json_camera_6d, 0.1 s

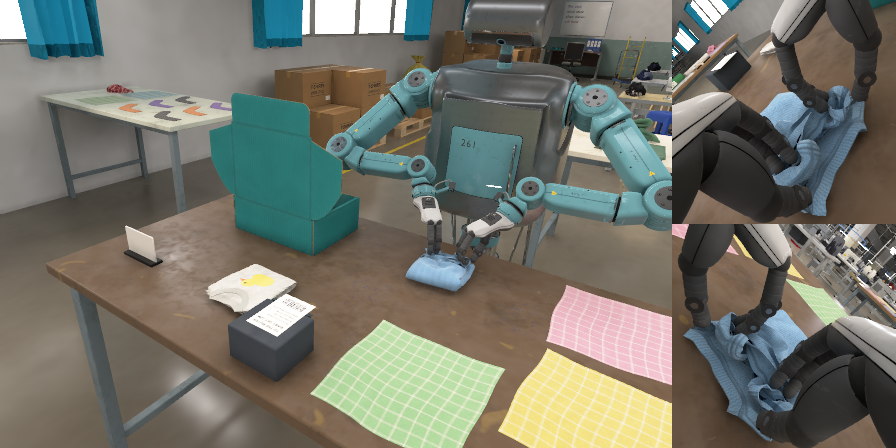R 262 64 1222, 6 97 24, -6 25 -97, 25, tips 15 27 124, 21 66 126, 4 67 125. L 343 88 1178, -23 88 42, 87 0 49, 24, tips 15 -27 125, 21 -66 125, 4 -67 125. Base. Camera 1395, 3 -91 -42
{"right": {"position": [0.262, 0.064, 1.222], "rotation": [0.996, -0.042, -0.077, -0.065, 0.248, -0.967], "gripper": 0.025, "thumb": [0.015, 0.027, 0.124], "index": [0.021, 0.066, 0.126], "middle": [0.004, 0.067, 0.125]}, "left": {"position": [0.343, 0.088, 1.178], "rotation": [-0.430, -0.477, 0.767, 0.872, 0.001, 0.489], "gripper": 0.024, "thumb": [0.015, -0.027, 0.125], "index": [0.021, -0.066, 0.125], "middle": [0.004, -0.067, 0.125]}, "base": [0.000, 0.000, 0.000]}

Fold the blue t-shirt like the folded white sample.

{"right": {"position": [0.267, 0.060, 1.234], "rotation": [0.994, -0.072, -0.077, -0.053, 0.292, -0.955], "gripper": 0.025, "thumb": [0.015, 0.027, 0.124], "index": [0.021, 0.066, 0.126], "middle": [0.004, 0.067, 0.125]}, "left": {"position": [0.352, 0.084, 1.186], "rotation": [-0.417, -0.502, 0.758, 0.886, -0.036, 0.463], "gripper": 0.025, "thumb": [0.015, -0.028, 0.125], "index": [0.021, -0.067, 0.125], "middle": [0.004, -0.067, 0.125]}, "base": [0.000, 0.000, 0.000]}
